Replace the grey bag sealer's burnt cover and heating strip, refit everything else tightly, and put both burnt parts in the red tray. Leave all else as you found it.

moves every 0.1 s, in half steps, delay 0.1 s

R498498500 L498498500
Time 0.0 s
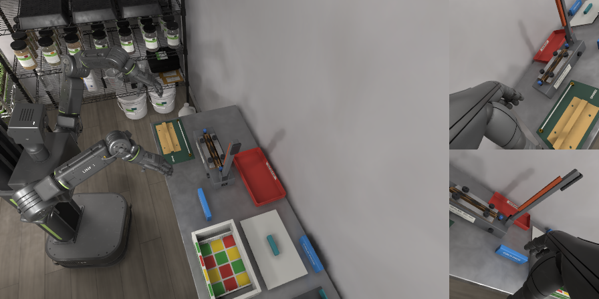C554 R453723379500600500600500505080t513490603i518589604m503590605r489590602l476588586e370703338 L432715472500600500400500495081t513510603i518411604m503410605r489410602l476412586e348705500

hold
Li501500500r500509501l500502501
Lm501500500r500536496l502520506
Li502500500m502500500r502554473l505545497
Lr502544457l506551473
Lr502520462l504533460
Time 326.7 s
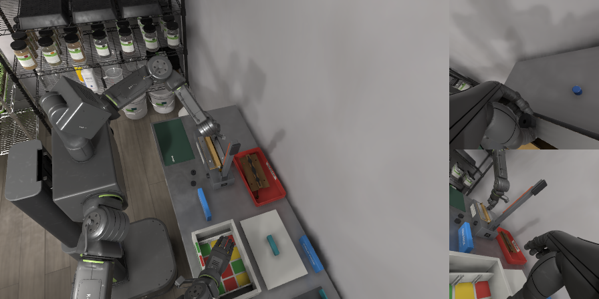C554 R510737309517589542535455582080t513489603i518589604m503589605r489590602l476588586e430712240 L507764454499600500462500408016t513476604i520448605m506446605r491464547l482465543e446677467

L493500502498650499500t501481493i498510496m499512495e374570590
L495498503501646498500t501479493i498512496m499513495e400544559
L495498503500626497500
L495500503500606497500
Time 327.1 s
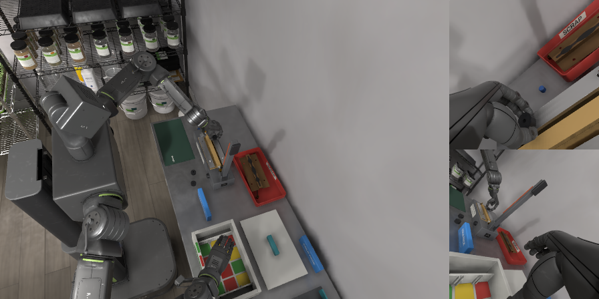C554 R510737310517589541535455582080t513489603i518589604m503589605r489590602l476588586e430712240 L507764454498600500405498469016t513475604i520447605m505445605r491464547l482465543e427686482

L495500503498590499500m500513494
L496500505498584499500e500496500
L499500504498584499500
L499500504498584499500
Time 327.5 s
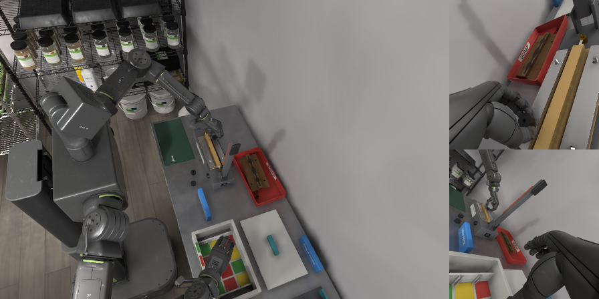C554 R510737309517589542535455582080t513489603i518589604m503589605r489590602l476588586e430712240 L506764454499600501403499526016t513474604i521447605m506445605r491464547l482465543e423684484

L498500506498590499500
L498500506497610500500
L499498504497630500500e560558470
L499494504497646500500
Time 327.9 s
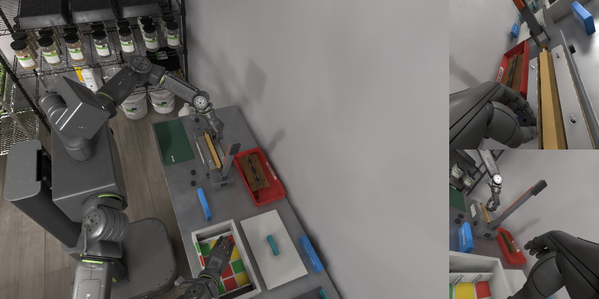C554 R510737309517589542535455582080t513489603i518589604m503589605r489590602l476588586e430712240 L506764454500600502429498571016t514474604i521447606m506445605r491464547l482465543e424694484

L499490502496640499500
L499490502497598500500
L499490502497552500500
hold
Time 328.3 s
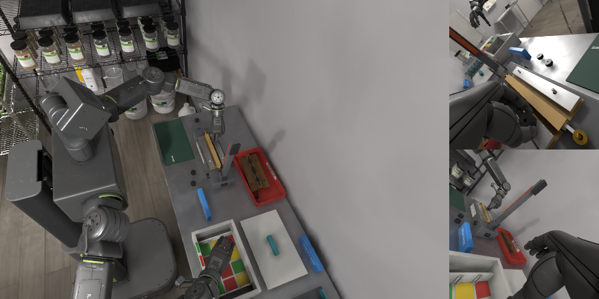C554 R511737309517589541535455582080t513489603i518589604m503589605r489590602l476588586e430712240 L507764454501600500499500600016t514474604i521447606m506445605r491464547l482465543e438701476

hold
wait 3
L497496500t499485495i498510497m499510496
L499498502500498500500t500495499i499503499m500504499e505494497
Lt500501500i500499500m500499500
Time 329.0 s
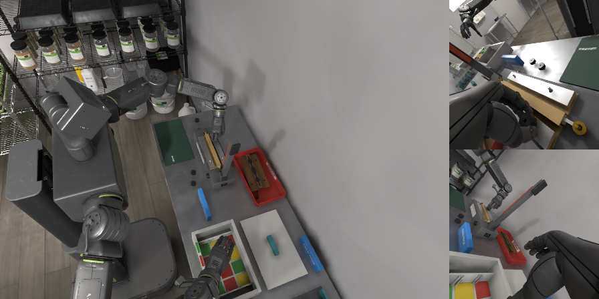C554 R510737309517589542535455582080t513489603i518589604m503589605r489590602l476588586e430712240 L507764454500600500507500600016t514474604i521447606m506445605r491464547l482465543e439701474

L499498502500490500500t500501500i500499500m500499500
L497500500500450500500t500502500i500499500m500498500
L496500502500404500500t500502500i500498500e426486550
L496498502500368500500t500506499i500494499m500495499r500501501l500500501
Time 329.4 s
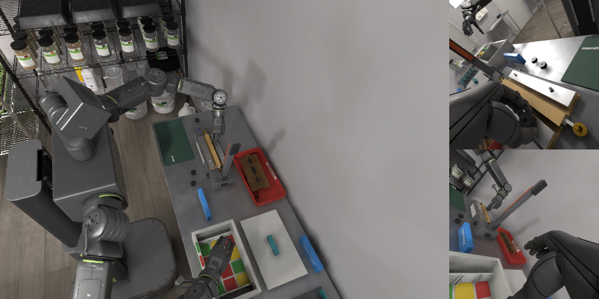C554 R510737309517589542535455582080t513489603i518589604m503589605r489590602l476588586e430712240 L507764454500600501499499600021t514476605i521444606m506442606r491464547l482465543e438700475

L494498500498358499500t499506500i499493499m500495499l501502502e410452550
L497496497497370497500i498495499r500500504l500501504
L497496495497390497500t499502500i499499500m499500500r500501503l500501503
L498496496497406497500r500501506
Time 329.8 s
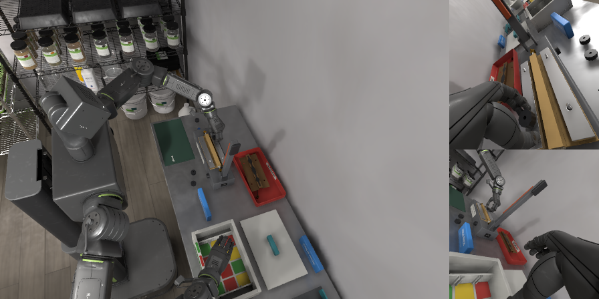C554 R510737310517589541535455582080t513489603i518589604m503589605r489590602l476588586e430712240 L506764455499600502430498572032t513482605i520437605m506437605r491465549l482467545e424694484

L497498495497412497500i500502500l500500501e492460501
L497498495498412499500m500501500r500500504l500500501e488502505
L497498497498408499500r500500502l501500501
L499498502500398497500l501500501
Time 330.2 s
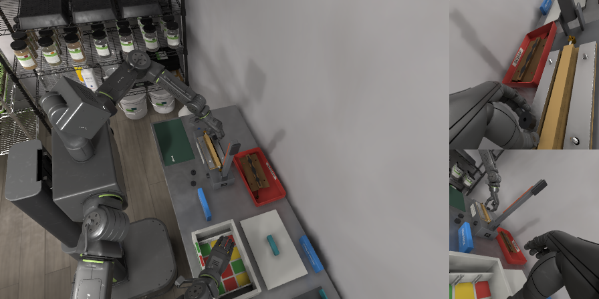C554 R510737309517589542535455582080t513489603i518589604m503589605r489590602l476588586e430712240 L506764454499600500404499526030t511481604i520439605m505439605r492466554l482467547e422687485

L499498502501378498500t503503501l500500501
L500498500501362498500t504505501l500500501e558526475
L501498498501350498500l500500501e591506454
L501500498501348498500t504507501l500500501e616468431
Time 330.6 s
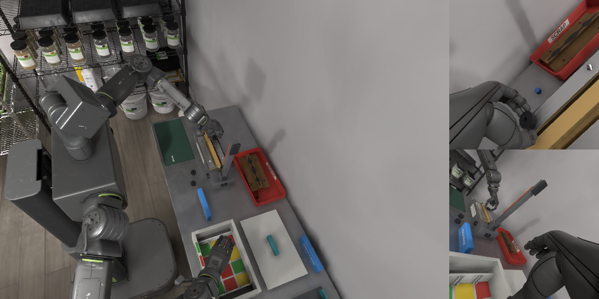C554 R510737310517589541535455582080t513489603i518589604m503589605r489590602l476588586e430712240 L506764454498600499407498463027t511478604i520439605m505439605r492466555l482467548e425692484

L500500497503346500500t502506501e629434407
L499496502504364501500t499498501i500504500m500504500l501500501e620420395
L497494503506410502500t498489500i500509500m500510500e584438416
L497492503504456501500t498495499i500501500m500501500
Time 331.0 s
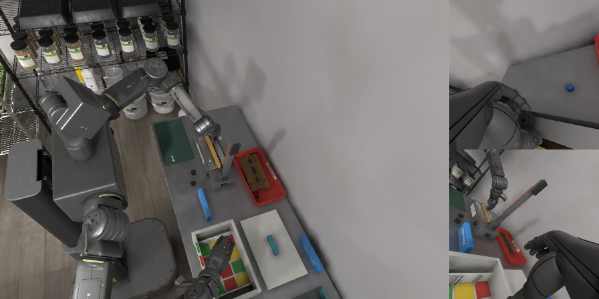C554 R510737309517589541535455582080t513489603i518589604m503589605r489590602l476588586e430712240 L507765454500600498467498405031t515484605i520440605m505440605r492466555l482467549e444685471

Lt500488497i499505499m500505498r500500498l500500499
L495498503t501483494i499507498m500509496l500500498
Lt502481494i499509498r500500497
Lt501481494l501500498
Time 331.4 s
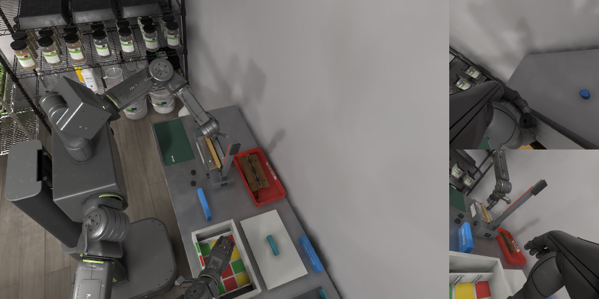C554 R510737309517589541535455582080t513489603i518589604m503589605r489590602l476588586e430712240 L507764454500600500486500401018t513476604i519445605m505445604r492466554l482467549e449680465

Lt501481493i499507498m499508497r500500498l501500498
Lt500483494i499506498m499507497r500500498
Lt500488496i499504499m500505498r500500498l500500498
Lt500486495i499505498m500506498r500500498l500500498
Lt500483494i499507498m500507497r500500498
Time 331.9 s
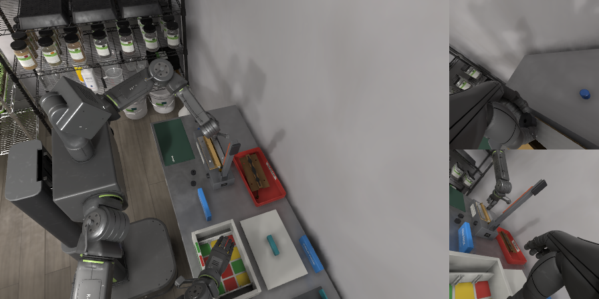C554 R510737309517589542535455582080t513489603i518589604m503589605r489590602l476588586e430712240 L507764454500600500486500401017t514475604i519446605m505445605r492467551l482467545e449680465

Lt501482494m500508497r500500498l500499498
L496498502500530500500t501481493r500499498e492480504
L496498502500578500500t501479493i499509498m499510497
L494500500499620502500l500499499e426498566
L494500500499644502500e389548597
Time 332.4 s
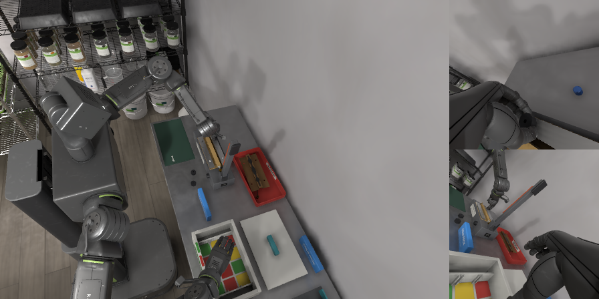C554 R510737309517589542535455582080t513489603i518589604m503589605r489590602l476588586e430712240 L507764454500600500463500407016t514475604i519446605m505446605r492466548l482466543e447678466

L495500503498650499500e376566597
L495500503500652497500t499481493i499510497m500511496r500499499e380564579
L496500505500638497500
L496500502500618497500
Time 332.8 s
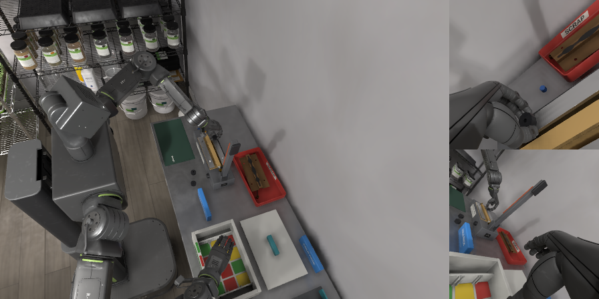C554 R510737310517589541535455582080t513489603i518589604m503589605r489590602l476588586e430712240 L506764454498600500406498467016t514474604i520446605m504445605r492465547l482465543e429685481

L496500502500600497500
L497500503498588499500e494486500
L499500504498584499500
L499500504498584499500
